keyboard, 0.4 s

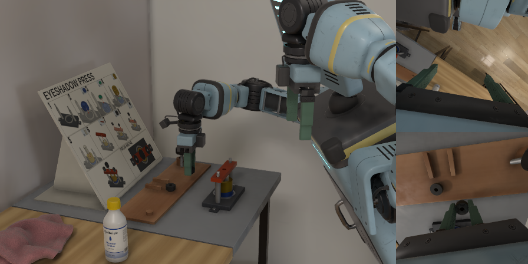R -29 634 1562, -1 100 0, 25 0 97, 28. L 191 324 1027, 0 100 0, 4 0 -100, 110. Base. Camera 693, 0 31 95, 100 1 0

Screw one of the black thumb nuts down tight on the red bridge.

R> d63 r56 s17 q36 x10
